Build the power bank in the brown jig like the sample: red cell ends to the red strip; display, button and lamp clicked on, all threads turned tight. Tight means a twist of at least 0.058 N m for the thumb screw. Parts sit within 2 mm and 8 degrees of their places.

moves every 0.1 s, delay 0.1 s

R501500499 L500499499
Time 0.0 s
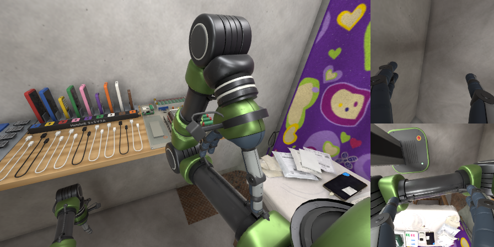C531 R519560302500600500457500590126t500425646i512574647m488574647e498585342 L373705359480588543538548421126t500575645i512426647m488426647e415642271 E474531

hold
hold
R500499499
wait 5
L501500499501499500500t500499500i500501500m500501500
L504506496502494500500t500491500i500509500m500509500
L507515490504488499500t500488500i500512500m500512500
L514529479507476497500t500489500i500511500m500511500
L521539467510466494500t500489500i500511500m500511500
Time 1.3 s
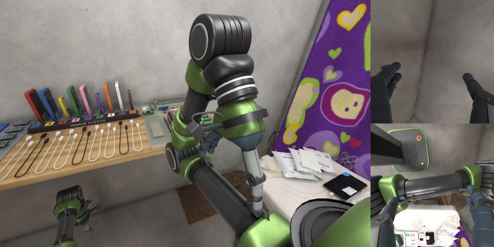C531 R519560302500600500457500590126t500425646i512574647m488574647e498585342 L374708358476587544544550425112t500565646i512436647m488436647e417646267 E474531

L529545455511457491500t500489500i500511500m500511500
L534544447511453489500t500489500i500511500m500511500
L539540441509452486500t500489500i500511500m500511500
L542535438507453484500t500489500i500511500m500511500
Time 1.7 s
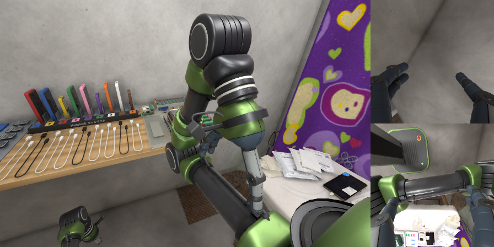C531 R519560302500600500457500590126t500425646i512574647m488574647e498585342 L384722343464585539578550463085t500552646i512449647m488449647e427659246 E474531

L545529437505455481500t500489500i500511500m500511500
L547524437503456480500t500489500i500511500m500511500
L550518438502458478500t500489500i500512500m500512500
L552513439501459477500t500488500i500512500m500512500
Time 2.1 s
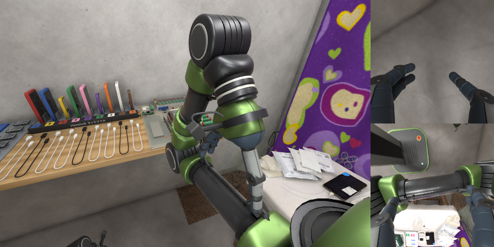C531 R518560302500600500457500590126t500425646i512574647m488574647e498585343 L399732321466591525594532512059t500538646i512463647m488463647e437666224 E474531

L554507440500461476500t500487500i500512500m500512500
L555502442499462475500t500487500i500513500m500513500
L555496446498464474500t500487500i500513500m500513500
L552492451497467475500t500487500i500513500m500513500
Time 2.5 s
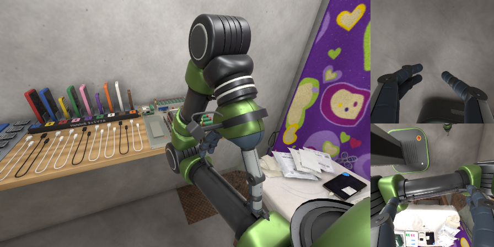C531 R518560302500600500457500590126t500425646i512574647m488574647e497585343 L420735299487599511581504559024t500521646i512479647m488479647e447666204 E474531

L543491462497475479500t500495499i500504499m500504499
L531492473498482484500t500488495i500510497m500510497
L517495486499490491500t500496499i500503499m500503499
Lt500490497i500508498m500508498
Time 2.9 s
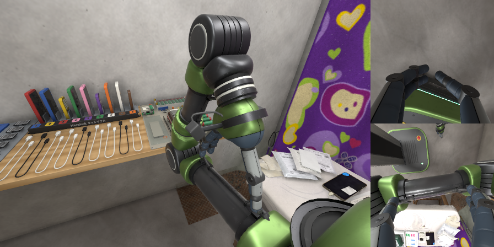C531 R518560302500600500457500590126t500425646i512574647m488574647e497586343 L432732288506600508563490577003t500509643i512489645m488489645e452664192 E474531

L502499498t500486494i500511496m500511496
Lt500501501i500500501m500500501
Lt500508504
L500499500i500496502m500496502
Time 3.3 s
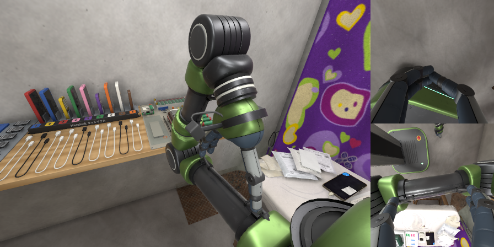C531 R518560302500600500457500590126t500425646i512574647m488574647e497586343 L433732287506600508562490578000t500507644i512492646m488492646e452664191 E474531

R501499499 L500498500
R501496499e500497500 L500496500e500497501
R501492499e500493500 L500492500t500501500e500492501
R500487499e500488500 L500487500e500487501
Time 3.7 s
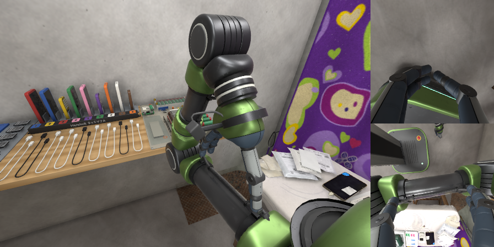C531 R518560302500600500457500590126t500425646i512574647m488574647e498585343 L433732287506600507562490578004t500511646i512490646m488490646e452663191 E474531

R500482499e500483500 L500482500e500482501
R500477499e500479500 L500477500e500478500
R501473499e500474500 L500473500e500475500
R501469499e500470501 L500469499e500474500
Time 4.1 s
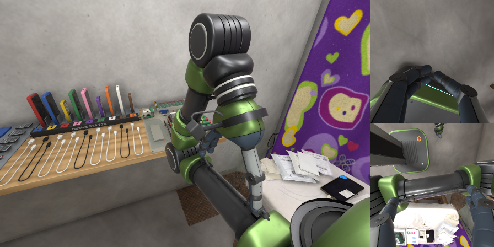C531 R518560302500600500457500590126t500425646i512574647m488574647e497584343 L433732288506600508562490578004t500512646i512490646m488490646e452662191 E474531

R501469499e500470501 L500469499e500474500
R500471499e500472500 L500471499e500474500
R500472499e500474500 L500472500e500474500
R500473499e500474500 L500473500e500474501
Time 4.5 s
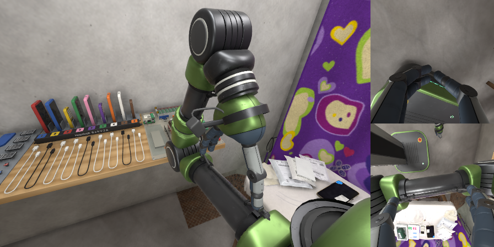C531 R518559302500600500457500590126t500425646i512574647m488574647e497583343 L433730287506600507562490578004t500512646i512490646m488490646e452662191 E474531

R500474499e500475500 L500474500e500474501
R501474499e500475500 L500474500e500474501
R501474499e500475500 L500473500e500474500
R501474499e500475500 L500473500e500474500
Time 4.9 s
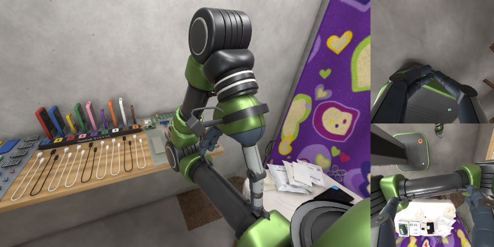C531 R518559302500600500457500590126t500425646i512574647m488574647e497582343 L432730287506600507562490578004t500512646i512490646m488490646e452662191 E474531

R500475499e500476500 L500474499e500474500
R500473499e500474500 L501473499e500474500
R500473499e500475500 L501474499e500474500
R501474499e500475500 L500474500e500474501
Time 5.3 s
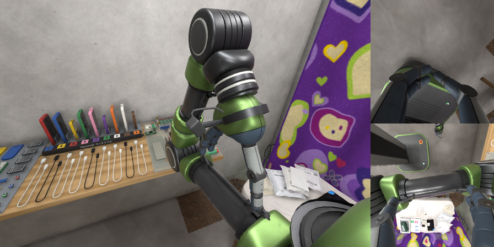C531 R518558302500600500457500590126t500425646i512574647m488574647e497583343 L433730287506600508562490578004t500512646i512490646m488490646e452663191 E474531

R501475499e500476500 L500475500e500474501
R501474499e500475500 L500473500e500474501
R500473499e500474500 L500473500e500474500
R500474499e500475500 L500474499e500474501
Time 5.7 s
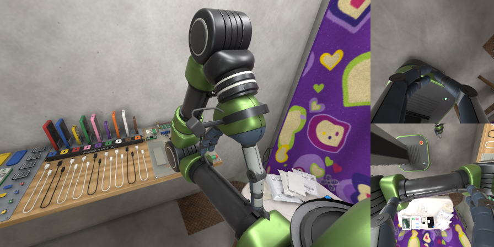C531 R518559302500600500457500590126t500425646i512574647m488574647e497583343 L433730287506600508562490578004t500512646i512490646m488490646e452662191 E474531

R500474499e500475500 L500474499e500474500
R501475499e500476500 L500474499e500474501
R501474499e500474500 L501473500e500474501
R501473499e500474500 L501473500e500474501
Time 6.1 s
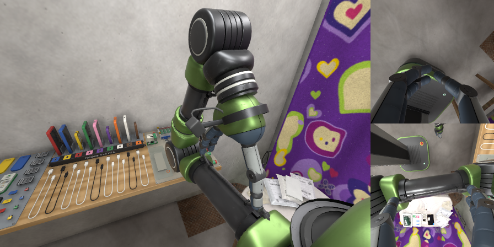C531 R518559302500600500457500590126t500425646i512574647m488574647e497584343 L432730287506600507562490578004t500512646i512490646m488490646e452663191 E474531

R501473499e500474500 L501473500e500474501
R500474499e500475500 L500474500e500474501
R500474499e500475500 L500474499e500474501
R500474499e500475500 L500474499e500474501
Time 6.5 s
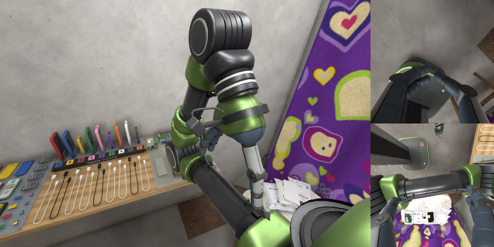C531 R518559302500600500457500590126t500425646i512574647m488574647e497583343 L433730287506600508562490578004t500512646i512490646m488490646e452662191 E474531

R501473499e500474500 L500473499e500474501
R501473498e500474500 L500473500e500474501
R501473498e500474500 L500473500e500474501
R501475499e500476500 L500475500e500474501
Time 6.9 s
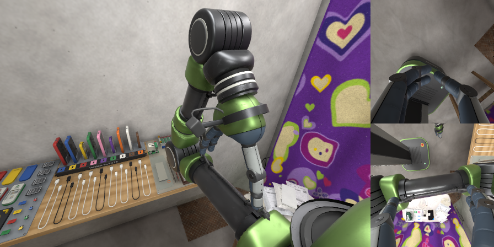C531 R518559302500600500457500590126t500425646i512574647m488574647e497584343 L433730287506600508562490578004t500512646i512490646m488490646e452663191 E474531

R500478499e500479499 L500478499e500474501
R500482499e501483499 L500482499e500476501
R500487499 L500486499e500483501
R501492499 Le500490501
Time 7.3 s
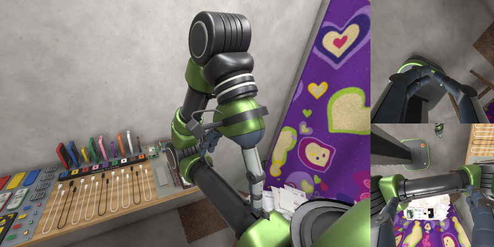C531 R518560302500600500457500590126t500425646i512574647m488574647e497585343 L432732287506600508562490578004t500512646i512490646m488490646e452663191 E474531

L501496500
hold
hold
hold
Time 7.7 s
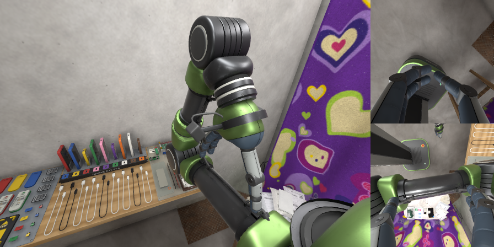C531 R518561302500600500457500590126t500425646i512574647m488574647e498586343 L433732287506600508562490578004t500512646i512490646m488490646e452664191 E474531

hold
R500496499 L500497499
R500493499e500494500 L500493499e500494500
R500488499e500489500 L500488499e500489500
R501483498e500484500 L500483499e500483501
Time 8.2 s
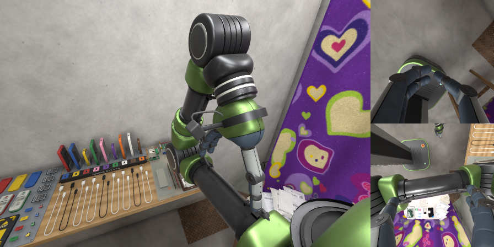C531 R518560302500600500457500590126t500425646i512574647m488574647e498585343 L433732287506600508562490578004t500512646i512490646m488490646e452664191 E474531

R501479498e500480500 L500479499e500479501
R501474498e500475500 L501474499e500476501
R501470499e500471500 L501470500e500474500
R501468499e500469501 L501468500e500474500
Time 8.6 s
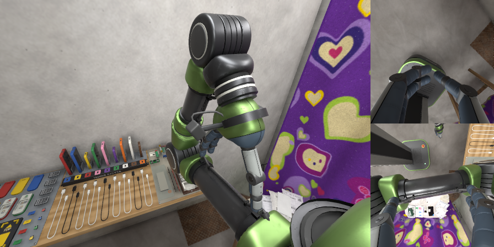C531 R518560302500600500457500590126t500425646i512574647m488574647e497585343 L433731287506600507562490578004t500512646i512490646m488490646e452663191 E474531

R501470499e500471500 L500470500e500474500
R500471499e500472500 L500471499e500474500
R500473499e500474500 L500472499e500474501
R500474499e500475500 L500474499e500474501
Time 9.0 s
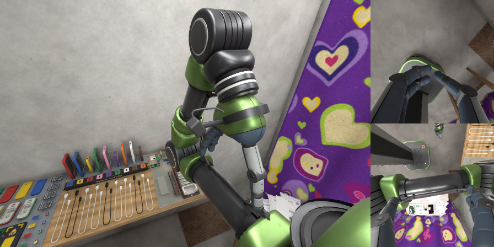C531 R518558302500600500457500590126t500425646i512574647m488574647e497584343 L433730287506600508562490578004t500512646i512490646m488490646e452663191 E474531

R501474498e500475500 L500474499e500474501
R501473498e500474500 L500473500e500474501
R501474499e500475500 L500473500e500474501
R501473499e500474500 L500472500e500474501
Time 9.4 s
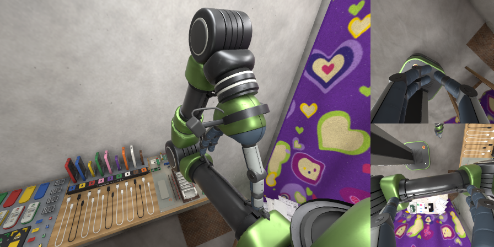C531 R518559302500600500457500590126t500425646i512574647m488574647e497585343 L433730287506600508562490578004t500512646i512490646m488490646e452665191 E474531

R501474499e500475500 L501473499e500474501
R501474499e500475500 L501474499e500474501
R500475499e500476500 L501475499e500474501
R500473499e500474500 L500474499e500474501
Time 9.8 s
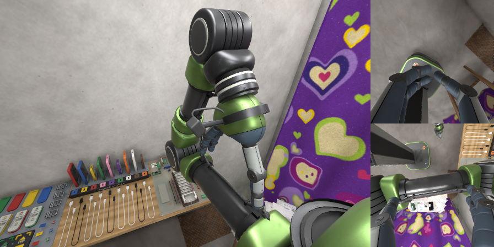C531 R519559302500600500457500590126t500425646i512574647m488574647e498584343 L433730287506600507562490578004t500512646i512490646m488490646e452663191 E474531

R500473498e500474500 L500473499e500474501
R501473498e500474500 L500473499e500474501
R501473498e500474500 L500473499e500474501
R501474499e500475500 L500474499e500474501
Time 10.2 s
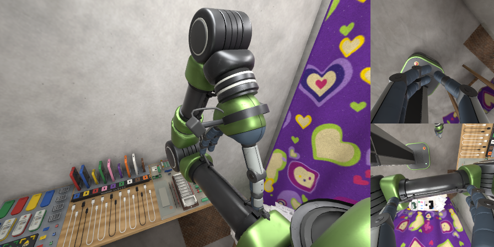C531 R518559302500600500457500590126t500425646i512574647m488574647e497584343 L433730287506600508562490578004t500512646i512490646m488490646e452663191 E474531

R501473499e500474500 L501473500e500474501
R501474499e500476500 L501474500e499474501
R501474499e500475500 L501474500e500474501
R500474498e500475500 L500474499e500474501
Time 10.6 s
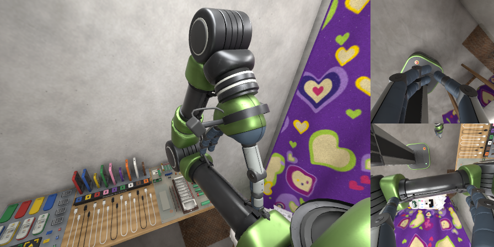C531 R519559302500600500457500590126t500425646i512574647m488574647e498584343 L433730287506600507562490578004t500512646i512490646m488490646e452663191 E474531

R500473498e500474500 L500472499e500474501
R500473498e500474500 L500473499e500474501
R501473499e500475500 L500473499e500474501
R501474499e501476500 L500475499e500474501
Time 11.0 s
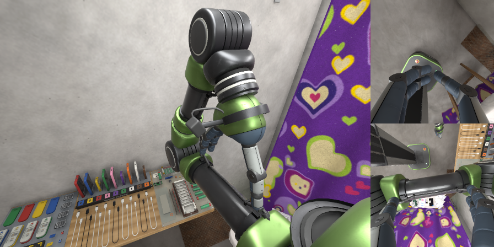C531 R518559302500600500457500590126t500425646i512574647m488574647e497584343 L433730287506600508562490578004t500512646i512490646m488490646e452663191 E474531

R501473499e500475500 L501473499e500474501
R501474499e500475500 L501473499e500474501
R501474498e500475500 L501474499e500474501
R501477498e500478500 L500477499e499474502
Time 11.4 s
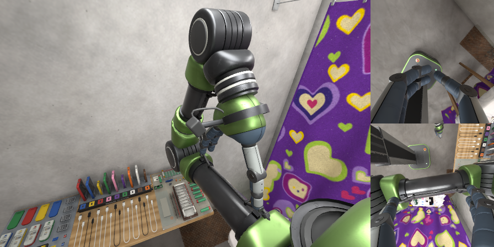C531 R518559302500600500457500590126t500425646i512574647m488574647e498584343 L433730287506600508562490578004t500512646i512490646m488490646e452663191 E474531

R501481498e500482499 L500481499e499475502
R500485499e500487499 L500485500e499481502
R500490499 L501490500e499488501
hold
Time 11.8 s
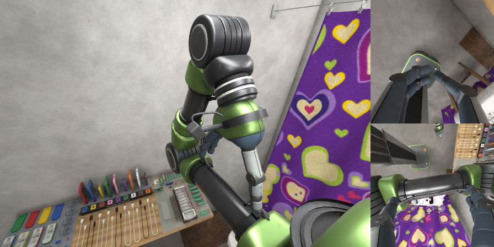C531 R518561302500600500457500590126t500425646i512574647m488574647e498586343 L433732287506600508562490578004t500512646i512490646m488490646e452664191 E474531

hold
hold
hold
B503500497
B510498491
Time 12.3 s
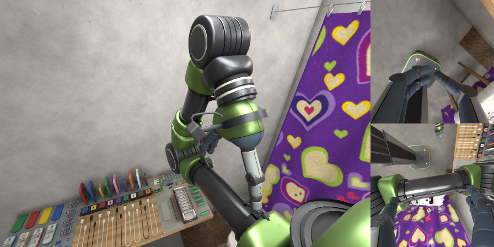C531 R518560302500600500457500590126t500425646i512574647m488574647e497586343 L433732288506600508562490578004t500512646i512490646m488490646e452664191 E474531

B518497483
B526495475
B533494467
B540492461
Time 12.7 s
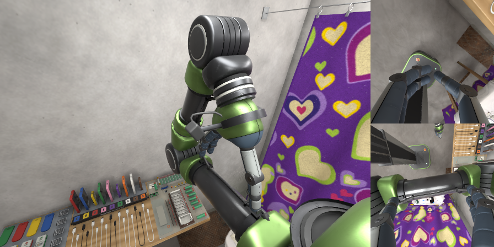C531 R518560303500600500457500590126t500425646i512574647m488574647e497586344 L433732289506599508562490578004t500512646i512490646m488490646e452664193 E474531

L500500502 B546491456
R502500501 B550490452
B553489448
B555488446
